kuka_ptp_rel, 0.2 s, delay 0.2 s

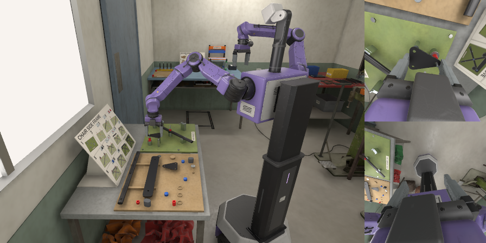R joints 151 24 72 99 2 -114 105, 357 -37 464, 0 0 -100, 0 -100 0, 94. L joints 117 12 -53 97 75 -56 79, 362 589 85, 0 0 -100, 48 88 0, 78. Torso joints 778. Base. Camera -743 992 702, 80 -43 -41, -47 -88 1

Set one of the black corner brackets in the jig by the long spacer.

L: PTP_REL {A1 -0.49, A2 0.38, A3 0.48, A4 -0.27, A5 0.12, A6 0.57, A7 -0.32}
L: GRIP(67.5)
